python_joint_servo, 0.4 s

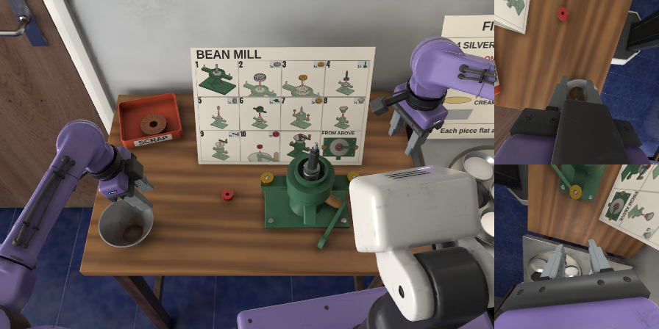R joints 157 40 36 109 -18 -94 141, 447 -222 231, -1 0 -100, 95 30 -1, 44. L joints 115 77 70 105 -31 -106 -34, 458 326 143, -6 -33 -94, -100 9 3, 35. Torso joints 628. Base. Camera -34 160 979, 54 -6 -84, -16 -99 -3
right.servo_j([2.745, 0.697, 0.620, 1.910, -0.311, -1.642, 2.461])
right.gripper.move(0.044)
left.servo_j([2.015, 1.336, 1.229, 1.824, -0.535, -1.853, -0.588])
left.gripper.move(0.035)
torso.move(0.628)
base.move(0.000, 0.000, 0.000)

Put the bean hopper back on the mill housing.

left.servo_j([2.038, 1.427, 1.132, 1.619, -0.426, -1.937, 0.096])
